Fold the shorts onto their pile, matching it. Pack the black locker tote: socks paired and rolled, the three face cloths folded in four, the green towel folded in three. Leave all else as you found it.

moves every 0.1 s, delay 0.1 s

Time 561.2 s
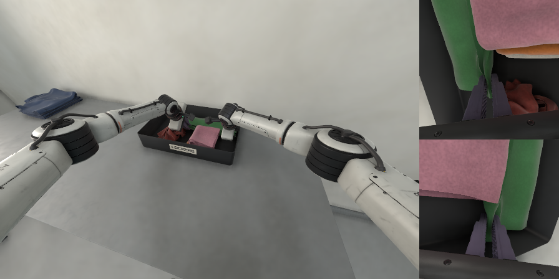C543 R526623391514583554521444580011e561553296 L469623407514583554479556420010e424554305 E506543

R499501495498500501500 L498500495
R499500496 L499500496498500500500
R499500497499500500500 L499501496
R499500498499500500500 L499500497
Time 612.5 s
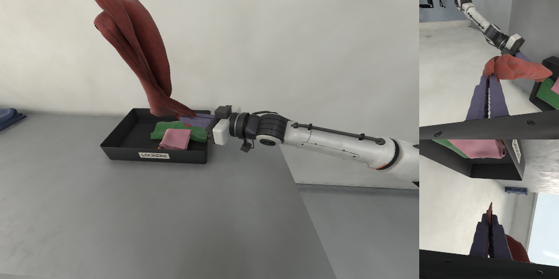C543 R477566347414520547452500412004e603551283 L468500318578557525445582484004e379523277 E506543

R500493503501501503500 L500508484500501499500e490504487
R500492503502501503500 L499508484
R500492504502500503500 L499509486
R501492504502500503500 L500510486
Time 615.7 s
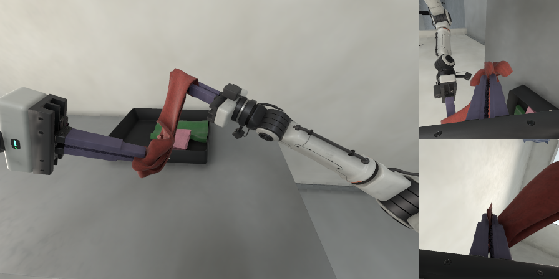C543 R479537349415479549450500413004e599570279 L465559300581554521448584483004e362535230 E506543

R501494496501500503500 L500514512500500500500
R501494497501500503500 L500512512
R501496497501500502500 L500510511
R501496497501500502500 L500509510
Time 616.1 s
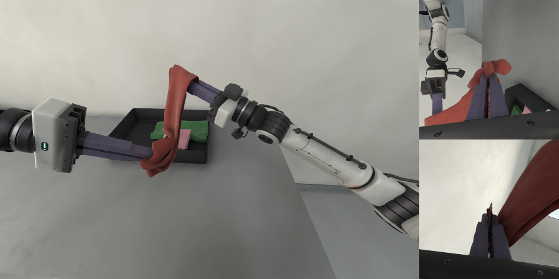C543 R479535348416475548450500413004e598573278 L465565305581555521448584483004e362536234 E506543

R501496497 L500507509
R501497498501500501500 L500505507
L500503505
R500499500 L500502503
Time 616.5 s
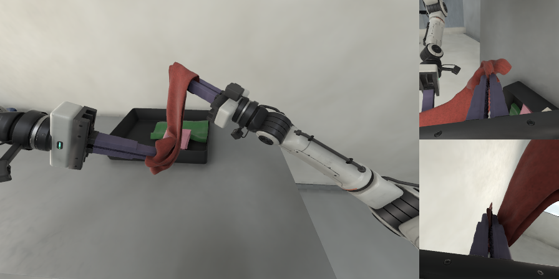C543 R480533347417473548450500413004e597574277 L465568309581555521448584483004e362536237 E506543

hold
L500500500500500499500
hold
hold
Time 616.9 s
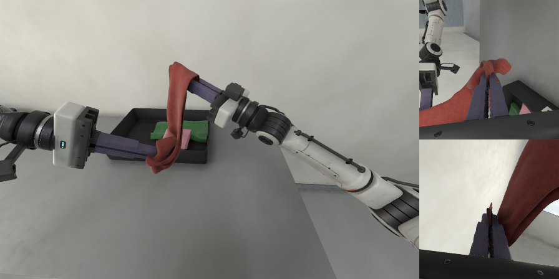C543 R480533347417473548450500413004e597574277 L465568309581554521449584482004e362537237 E506543

L501502502
L502505505
L502508508
L502510510
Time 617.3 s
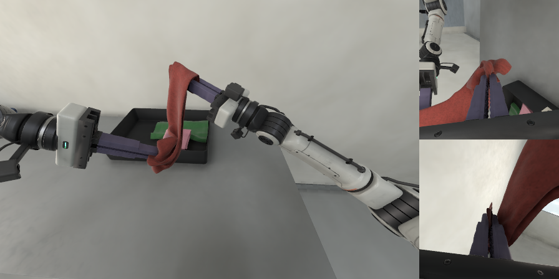C543 R480533347417473548450500413004e597574277 L465570311582554521449584483004e362537240 E506543

L502510510
L502508508500500500514
L501506506500500500506
L500505505500500500527
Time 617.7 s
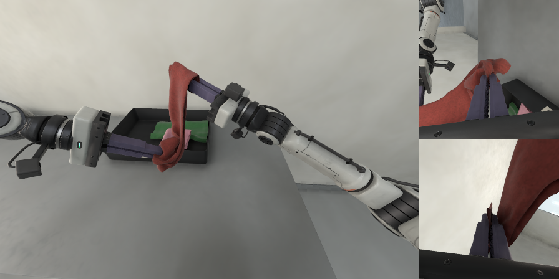C543 R480533347417473548450500413004e597574277 L466574315582554521449584482004e363539243 E506543

L499504504
L499503503500500500527
L498502502
L497502502500500500539
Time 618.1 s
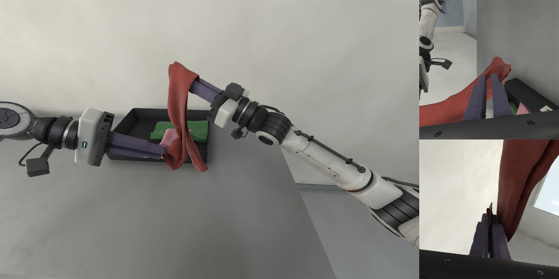C543 R480533347417473548450500413004e597574277 L466575316582554521449584482010e363539244 E506543

L496500502
L494498502500499500506
L490496502
L487495502500500501503
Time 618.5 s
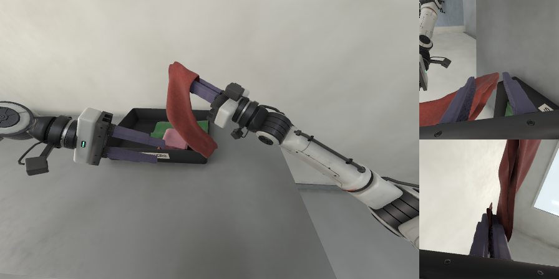C543 R480533347417473548450500413004e597574277 L463575317582554521449584482053e363539243 E506543

L486494502
L485493502
L483493502
L483493502500500500504
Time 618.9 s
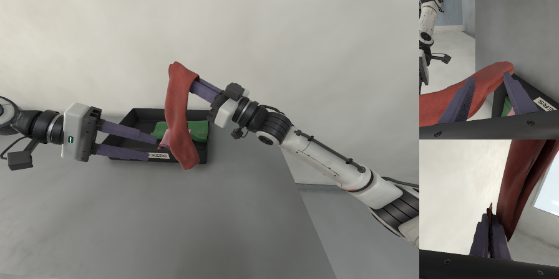C543 R480533347417473548450500413004e597574277 L457572318581555521448584482056e362537240 E506543

L485493502
L487494502500500500503
L488494504
L488494505498499500503
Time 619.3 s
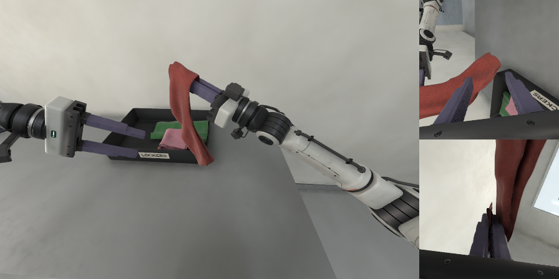C543 R480533347417473548450500413004e597574277 L450569319581554521448584482063e362537237 E506543

L488494507496498501500
L489494509495497501503
L489494512493496501500
L489494513492496502503
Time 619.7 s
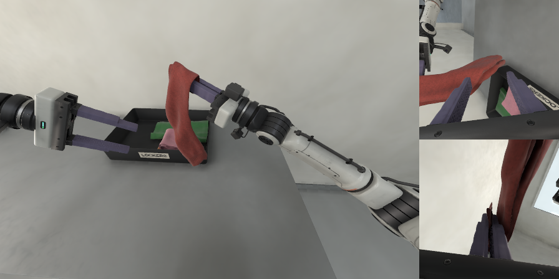C543 R480533347417473548450500413004e597574277 L445567322580556521448582476069e362537239 E506543

L490494514491495503500
L490493515491494502500
L490493515491494502500
L490494515490494503505
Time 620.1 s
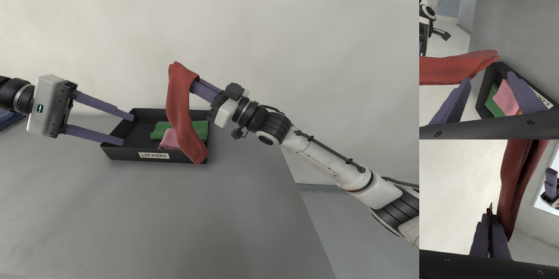C543 R480533347417473548450500413004e597574277 L440564329577562519449576460072e364539248 E506543

L491494515490493503500
L491495515491493503500
L492496513492494503500
L494496512493495502503e505497516
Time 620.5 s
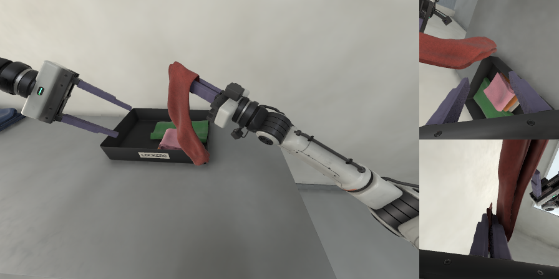C543 R480533347417473548450500413004e597574277 L436561335572567516451566444077e367540257 E506543

L495496511494495502500e504497513
L496497509495496502500e504498512
L497498506497497501500e503499508
L498499504498498501500e502499505
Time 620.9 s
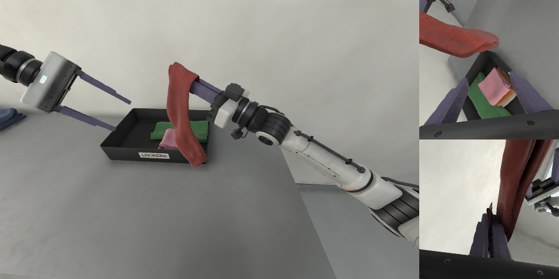C543 R480533347417473548450500413004e597575277 L434560339569570515453560436080e368539262 E506543

R500500499 Le501499503
hold
hold
hold
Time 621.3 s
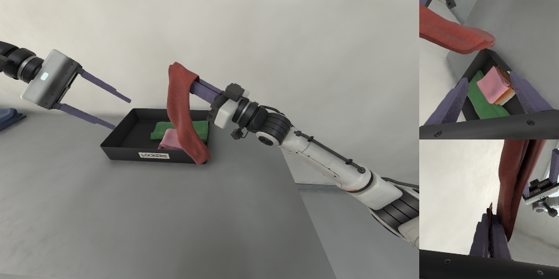C543 R480534347417473548450500413004e597575277 L433560340569571515453559434080e369539263 E506543

hold
hold
hold
hold
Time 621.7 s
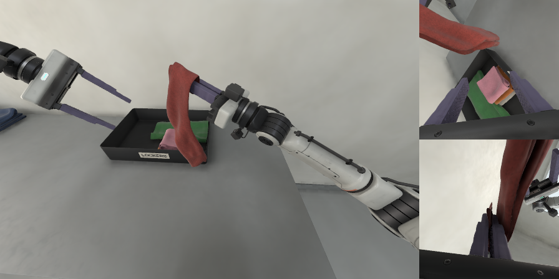C543 R480534347417473548450500413004e597575277 L433560340569571515453559434080e369539263 E506543

hold
hold
hold
hold
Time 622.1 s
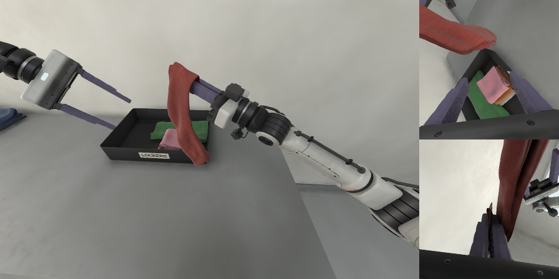C543 R480534347417473548450500413004e597575277 L433560340569571515453559434080e369539263 E506543

hold
hold
hold
hold
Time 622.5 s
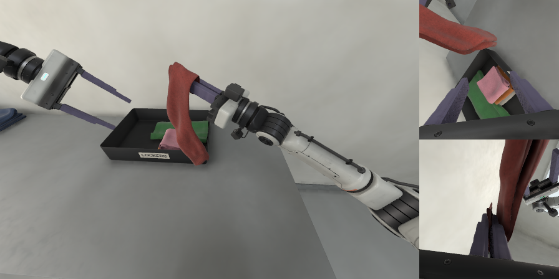C543 R480534347417473548450500413004e597575277 L433560340569571515453559434080e369539263 E506543

hold
hold
hold
hold
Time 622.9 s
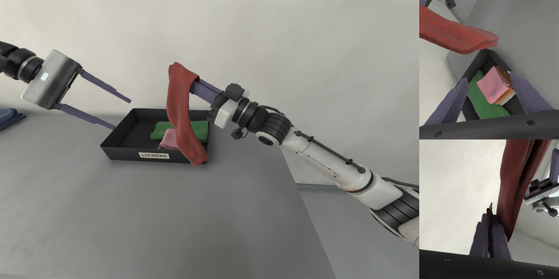C543 R480534347417473548450500413004e597575277 L433560340569571515453559434080e369539263 E506543

hold
hold
hold
R500500500498499502500
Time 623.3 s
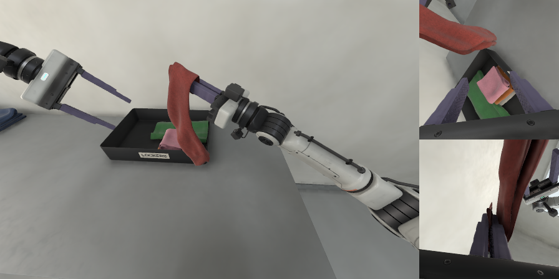C543 R480534347417473548450500413004e597575277 L433560340569571515453559434080e369539263 E506543

R500500500495498504500
R500500500493497505500
R500500500491497506500
R501500499488496508500
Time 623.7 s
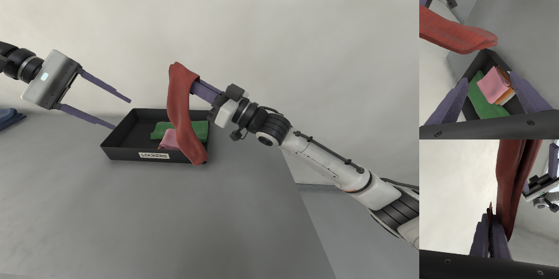C543 R480534347417472547453490412004e597575277 L433560340569571515453559434080e369539263 E506543

R500500498485495510500
R500501499484494510500
R500501499485494510500
R501500499485494510500
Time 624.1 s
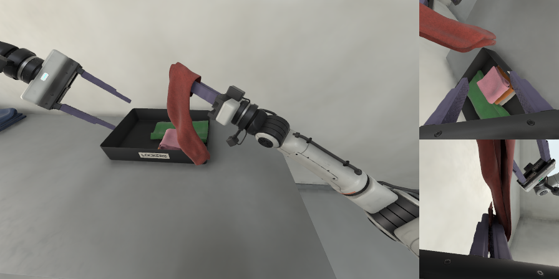C543 R480534346417470547464464414004e596577276 L433560340569571515453559434080e369539263 E506543

R500500498485494510500
R500500498485494510500
R500500499485494510500
R501500499485494510500
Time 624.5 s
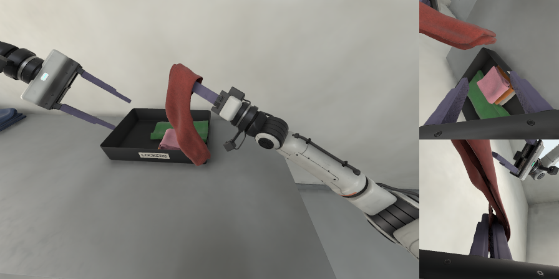C543 R480534345417469547479441422004e596579275 L433560340569571515453559434080e369539263 E506543

R501501498485494510500
R500501498485494510500
R500501498485493510500
R500501498485493510500
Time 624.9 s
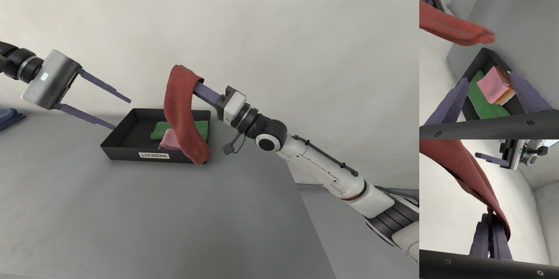C543 R480534345418467547494424435004e596580275 L433560340569571515453559434080e369539263 E506543

R501501498486494510500
R500500498486493510500
R500500498485493511500
R501501499485493510500
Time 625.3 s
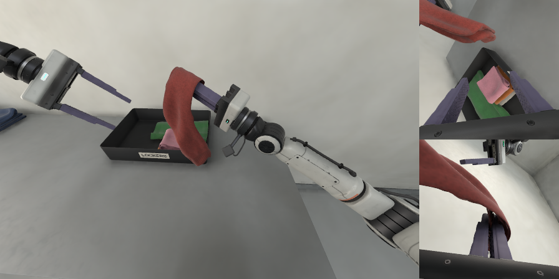C543 R480534344418464545515411457004e596580274 L433560340569571515453559434080e369539263 E506543

R501501498486493510500
R501500498485493510500e506490503
R500500498485492510500e506489504
R500501499486492509500
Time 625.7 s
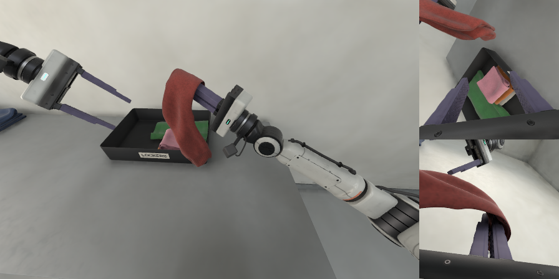C543 R481535343419462545531407478004e598578275 L433560340569571515453559434080e369539263 E506543

R500501499486492509500
R501500499485493509500
R501500499485493509500
R500500498485492509500
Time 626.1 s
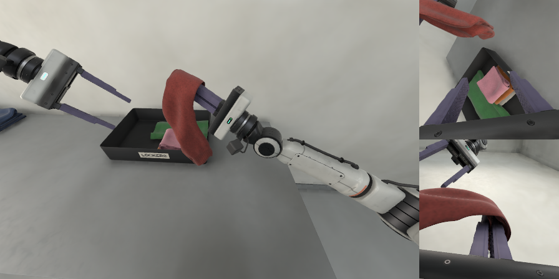C543 R481535343419461544545411503004e600574276 L433559340569571515453559434080e369539263 E506543

R500501499486492509500
R500500499487493508500e503491503
R500500499489494506500
R500500499492496504500
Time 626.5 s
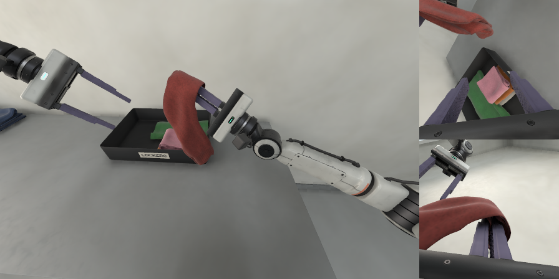C543 R481535342420460544555422529004e601570277 L433559340569571515453559434080e369539263 E506543

R500500500495497503500
R500500500497498502500
hold
hold
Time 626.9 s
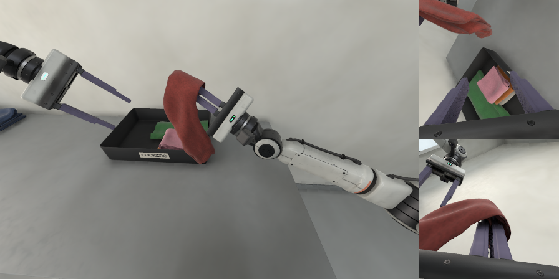C543 R481535342419460543557426537004e601570277 L433560340569571515453559434080e369539263 E506543

hold
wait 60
R500500500497499502500
R499500499493497504500
R499501499489494505500
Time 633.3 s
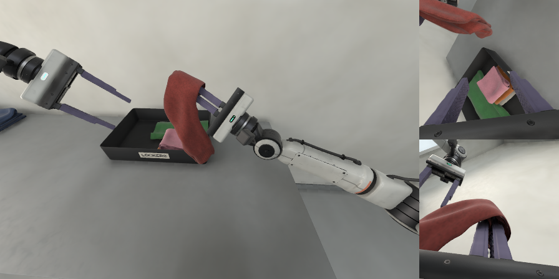C543 R481535342420460543557427538004e601570277 L433559340569571515453559434080e369539263 E506543

R501502499486493506500
R502502499484493506500
R501502499483493506500
R501503498483493506500e503495500
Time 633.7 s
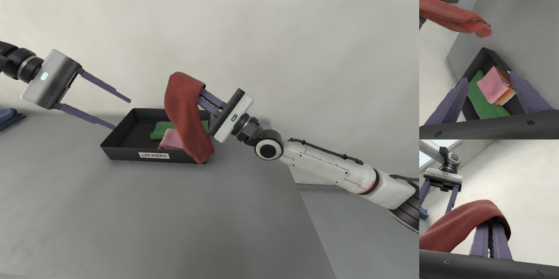C543 R481536341419462544558444559004e602569277 L433559340569571515453559434080e369539263 E506543

R501503498484493506500
R501503498484493505500
R501504498483493505500
R502504498483494505500
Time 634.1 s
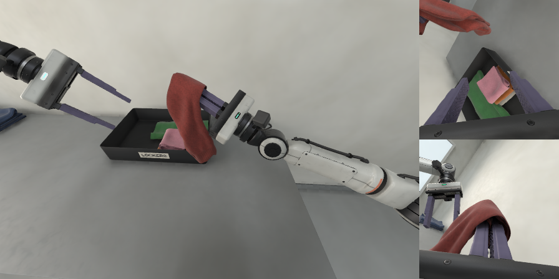C543 R482537340417466544555467577004e605567276 L433559340569571515453559434080e369539263 E506543

R501505497483494505500
R501505497482495505500
R502505498482495504500
R502504497483495504500
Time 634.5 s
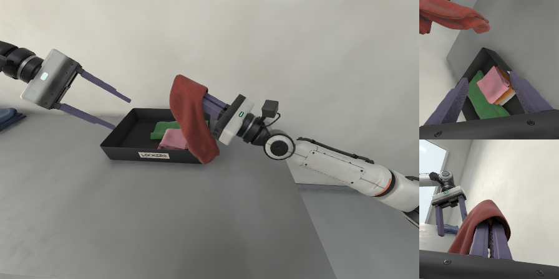C543 R482539339416472546549493587004e607566275 L433559340569571515453559434080e369539263 E506543

R501504497482495505500
R501505498482496505500
R502505498482496505500
R502504498482496505500
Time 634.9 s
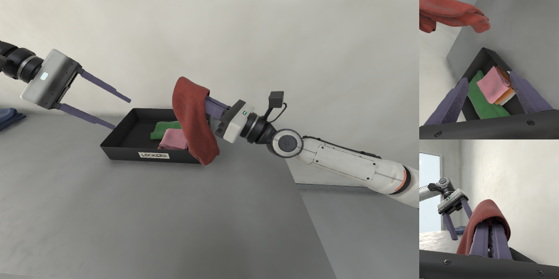C543 R483542338414479547543521588004e609561275 L433559340569571515453559434080e369539263 E506543

R502504497482496505500
R501504497482496505500
R501504498483497505500
R501504498483497505500
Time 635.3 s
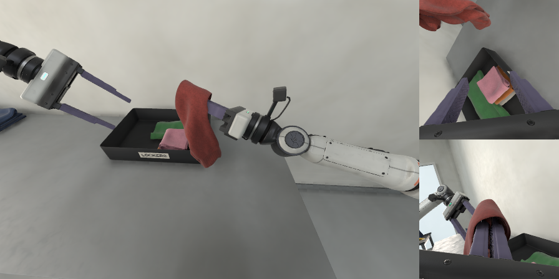C543 R484543337413485547535548581004e611556275 L433559340569571515453559434080e369539263 E506543

R502503498482498506500
R501504499482498506500
R501503499483498506500
R501502499483498507500
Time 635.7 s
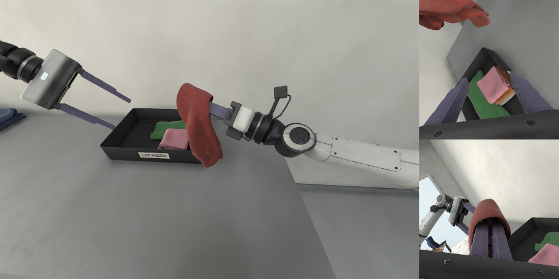C543 R484545336412490547527570566004e613552275 L433559340569571515453559434080e369539263 E506543

R500501498484498507500e501495500
R500501499487498506500e500493501
R501501500490499505500
hold
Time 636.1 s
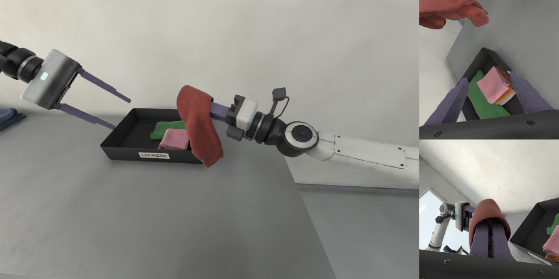C543 R485546336412492547518585549004e613550275 L433560340569571515453559434080e369539263 E506543

R500500500
hold
hold
hold
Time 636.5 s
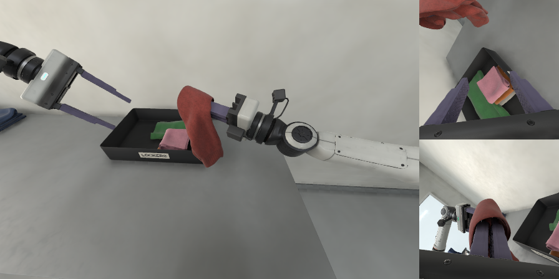C543 R485546336412492547517587547004e613550275 L433560340569571515453559434080e369539263 E506543

hold
hold
hold
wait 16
R500502500499500499500
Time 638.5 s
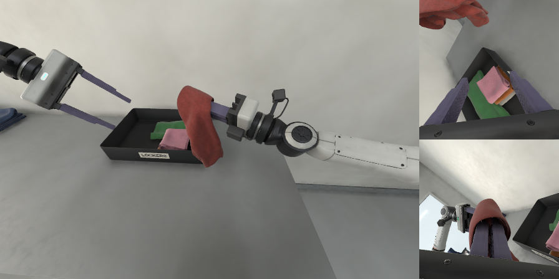C543 R485546336412492547517587547004e613550275 L433560340569571515453559434080e369539263 E506543

R500504500498500498500
R500507500498500497500
R500511500498500496500
R500513499497500495500e500481502
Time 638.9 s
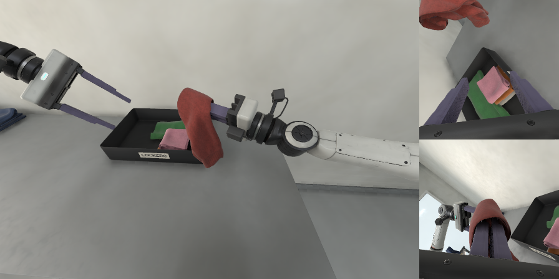C543 R485548336412496547520587545004e613546275 L433560340569571515453559434080e369539263 E506543

R501515499496500494500e499474503
R501518499495500493500e497472503
R500519500495500492500e497471503
R500519499495500491500e493468504
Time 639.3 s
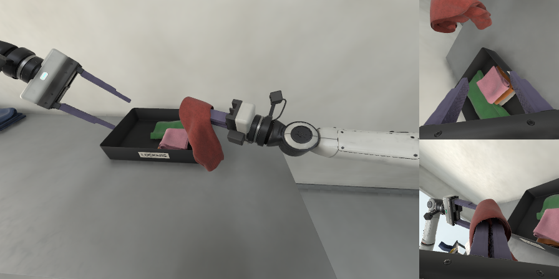C543 R485555335412507547528587540004e613535276 L433559340569571515453559434080e369538263 E506543

R500521499495500491500e491468504
R501521500495500491500e489469504
R501520500495500492500e488472504
R501519499493500493500e489475503
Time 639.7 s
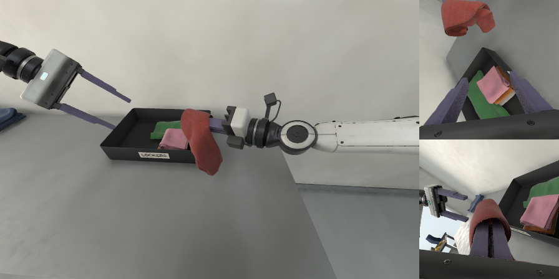C543 R485564335414522546539585534004e608523278 L433559340569571515453559434080e369539263 E506543

R501518499491501495500e487477503
R500516499489503497500
R500513500488504499500
R500510500485505502500e491488502
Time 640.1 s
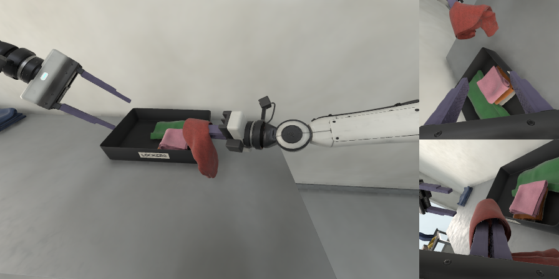C543 R485571335416532544545586523004e604517279 L433559340569571515453559434080e369539263 E506543

R500508499483506504500e492490502
R500505500484507506500e495493501
R500503500484507507500e497497501
R500503500484507507500
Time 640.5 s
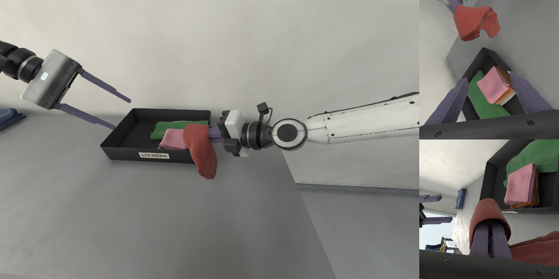C543 R485575335418538543540592495004e601513280 L433560340569571515453559434080e369539263 E506543

R500502500484507507500e498498500
R500502500485507507500
R500502500485507507500e499497500
R500502500484508508500
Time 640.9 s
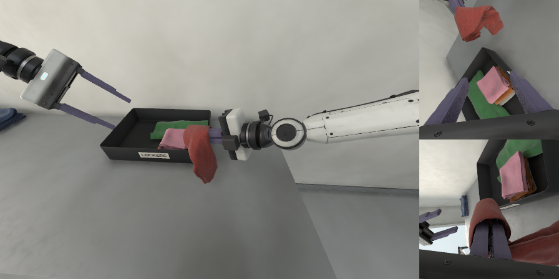C543 R485576335418539542528591469004e600512280 L433559340569571515453559434080e369539263 E506543

R500502500484508508500e498499501
R500502500484507508500
R500501500485507507500e499499500
R500501500485507507500
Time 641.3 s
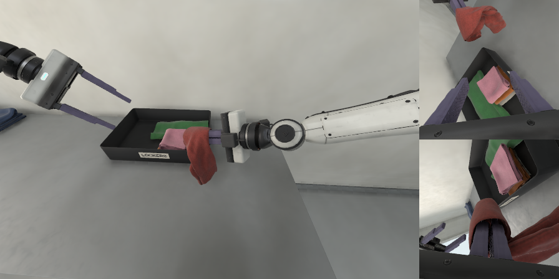C543 R485577335419540542512583445004e600512280 L433560340569571515453559434080e369539263 E506543

R500501499485507507500e498498500
R500501500487507507500
R500501500489506506500e497498501
R500501500492504504500
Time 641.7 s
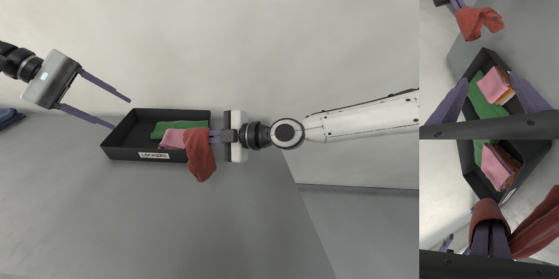C543 R485577335419541542499571430004e600512280 L433559340569571515453559434080e369539263 E506543

R500500500494503503500
hold
hold
hold
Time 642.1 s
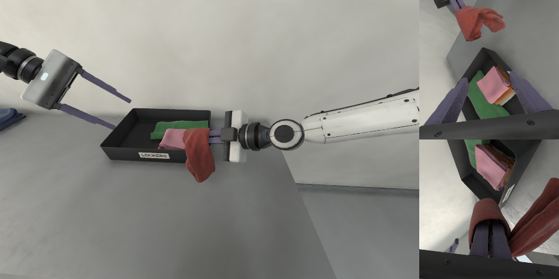C543 R485577335419541542493564424004e599511280 L433560340569571515453559434080e369539263 E506543

hold
hold
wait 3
R500500500499500501500
R500500500498501501500
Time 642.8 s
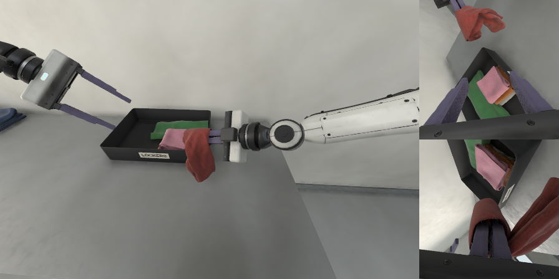C543 R485578335419541542493564424004e600512281 L433560340569571515453559434080e369539263 E506543

R501501500496502502500
R500500499494503503500
R500500500493504504500e499499500
R500500500492504505500
